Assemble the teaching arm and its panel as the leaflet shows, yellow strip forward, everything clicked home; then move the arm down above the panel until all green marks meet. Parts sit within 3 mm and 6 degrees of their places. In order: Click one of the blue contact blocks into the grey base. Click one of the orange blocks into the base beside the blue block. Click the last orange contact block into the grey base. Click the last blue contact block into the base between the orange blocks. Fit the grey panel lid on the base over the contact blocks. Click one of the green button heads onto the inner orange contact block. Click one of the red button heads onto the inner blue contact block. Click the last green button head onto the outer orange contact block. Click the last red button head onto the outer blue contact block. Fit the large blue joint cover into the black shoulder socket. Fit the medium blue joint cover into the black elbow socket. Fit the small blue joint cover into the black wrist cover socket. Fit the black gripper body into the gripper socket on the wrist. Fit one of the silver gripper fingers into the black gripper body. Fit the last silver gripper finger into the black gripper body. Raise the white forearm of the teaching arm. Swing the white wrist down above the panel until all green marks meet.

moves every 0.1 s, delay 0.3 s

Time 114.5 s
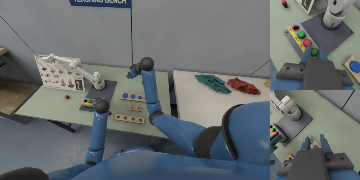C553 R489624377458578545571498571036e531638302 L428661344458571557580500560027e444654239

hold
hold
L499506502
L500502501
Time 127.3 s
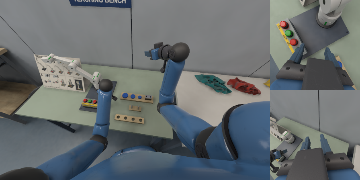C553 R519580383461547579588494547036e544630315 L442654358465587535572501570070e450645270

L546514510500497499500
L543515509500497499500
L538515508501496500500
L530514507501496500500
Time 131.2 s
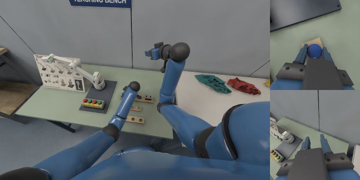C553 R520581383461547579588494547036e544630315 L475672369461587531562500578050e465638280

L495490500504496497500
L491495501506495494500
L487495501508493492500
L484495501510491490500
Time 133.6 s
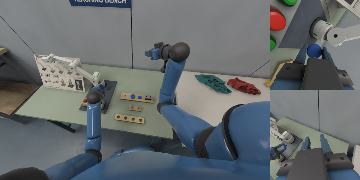C553 R520580383461547579588494547036e544630315 L427654370485559580465422551050e442652250

L477495500511490489500
L480496500511491489500
L482497500510492490500
L485498501509493492500
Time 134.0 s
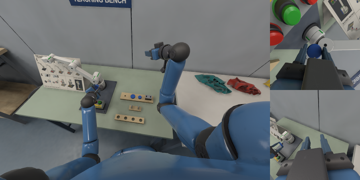C553 R520580383461547579588494547036e544630315 L415651370482546587442423528050e441653246

L490498501507495494500
L495498500504497497500
L498499500501499499500
hold
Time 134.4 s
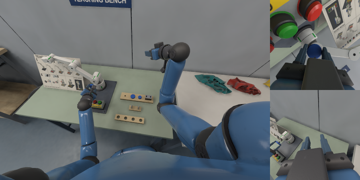C553 R520580383461547579588494547036e544630315 L409651370478537590431428513050e441653243

hold
hold
L501500507
L502500514
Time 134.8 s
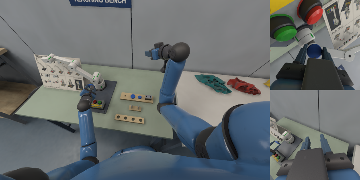C553 R520580383461547579588494547036e544630315 L408650370478536591430430511050e440653243

L503500517
L503500516
L502499513501500500500
L502499511
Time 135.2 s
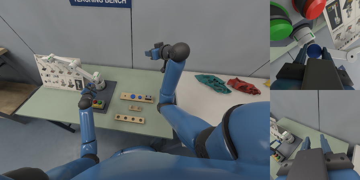C553 R520580383461547579588494547036e544630315 L409651376478536591430430510050e440653248

L502500509
L501500509
L501500506
L500500502
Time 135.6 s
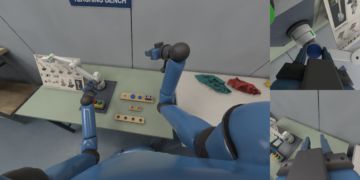C553 R520580383461547579588494547036e544630315 L410650381478535591430429510050e439652253

hold
hold
L500501505
L500502508
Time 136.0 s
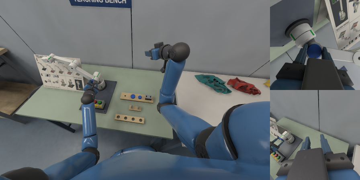C553 R520580383461547579588494547036e544630315 L410650382478535591430429510050e439651254

L499502511
L499503513500500500500
hold
hold
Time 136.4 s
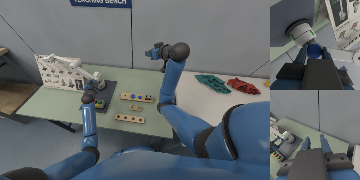C553 R520580384461547579588494547036e544630317 L410650384478535591430429510050e439651256

L499502508
L499501504
L500500501
L500500499
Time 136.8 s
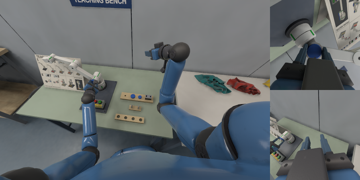C553 R520580384461547579588494547036e544630316 L410650383478535591430429510050e439651255

L501500499
L501500499
hold
hold
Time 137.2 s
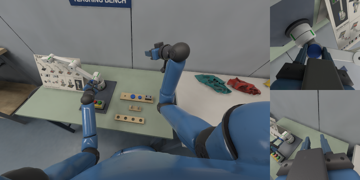C553 R520580383461547579588494547036e545630315 L410650382478535591430429510050e439652253

L501500499500500500510
L501500498500500500509
hold
L500500498
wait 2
L500499498
L502496491
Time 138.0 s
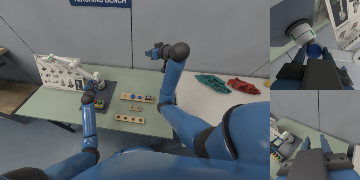C553 R520580383461547579588494547036e544630315 L410650382478535591430429510059e439652253

L504493484
L505492482
L506494484500501501500
L508497490498504503500
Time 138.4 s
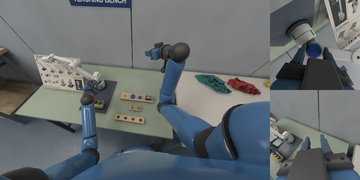C553 R520581383461547579588494547036e544630315 L411649379478535591430429510059e440652250

L510501496497506505500
L514502499496508507500
L519503499495511509500
L521503498494512511500
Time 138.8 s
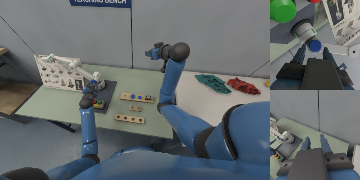C553 R520580383461547579588494547036e544630315 L414647373480536591433427514059e441653246

L522505498494512511500
L523505498494513511500
L523505498493513511500
L523505499494513511500
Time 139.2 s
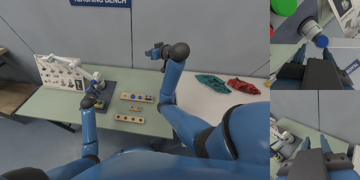C553 R520580383461547579588494547036e544630315 L422649372489542590448420530059e441653246

L523505499494513510500
L523505498494513510500
L523505498494513511500
L523506498494513511500
